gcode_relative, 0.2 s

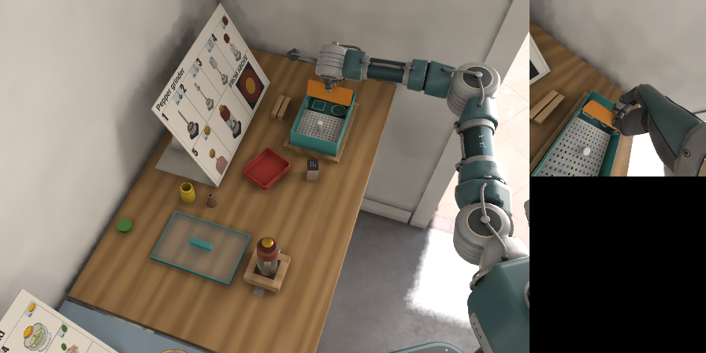R 154 -768 141, -1 -2 -100, -54 -84 2, 0, tips 15 41 124, 23 53 125, 6 53 125, -10 43 56, -22 42 51. Base. Camera 570 196 1205, -13 -55 -82, -97 23 0

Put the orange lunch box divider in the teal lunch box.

G91 G1 X0.2 Y-4.0 Z-14.2 A-0.8 B0.2 C0.3 S0.0
